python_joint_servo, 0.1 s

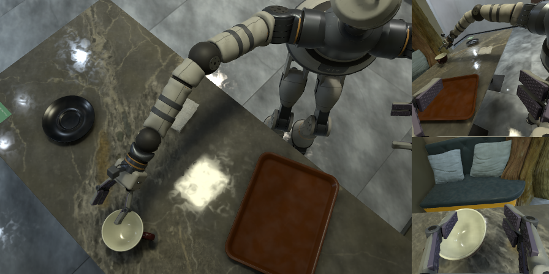R joints 142 41 6 48 136 3 30, 671 -618 126, 80 -39 -45, -51 -84 -17, 80. L joints 153 72 63 115 -11 -56 91, 352 113 254, -6 -95 -32, -95 15 -28, 120. Torso joints 363. Camera 822 -313 1136, -38 -6 -92, -16 99 0
right.servo_j([2.477, 0.719, 0.106, 0.834, 2.377, 0.060, 0.524])
right.gripper.move(0.080)
left.servo_j([2.672, 1.248, 1.103, 2.012, -0.190, -0.979, 1.597])
left.gripper.move(0.120)
torso.move(0.363)

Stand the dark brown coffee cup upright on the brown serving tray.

right.servo_j([2.376, 0.680, 0.105, 0.718, 2.401, 0.069, 0.562])
right.gripper.move(0.045)
left.servo_j([2.670, 1.248, 1.103, 2.011, -0.188, -0.982, 1.594])
